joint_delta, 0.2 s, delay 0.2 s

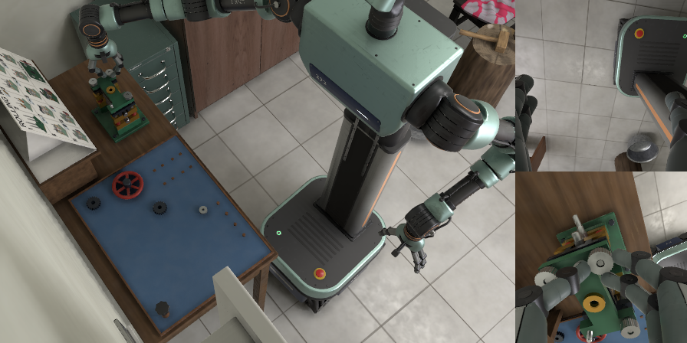R joints 17 56 46 54 -81 168, 391 -701 980, 0 1 -100, -92 40 0, 15, tips 0 -19 145, 12 19 147, -12 7 143. L joints -57 21 118 13 -60 101, 93 310 835, 0 0 -100, 0 -100 0, 126, tips 0 75 145, 12 -74 147, -12 -74 147. Torso joints 893. Base. Camera 825 413 2446, -33 -32 -89, -73 68 2

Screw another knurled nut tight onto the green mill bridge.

R500501498495500500519t500492499i500506499m500519502 L500500500501500500500 B500500500
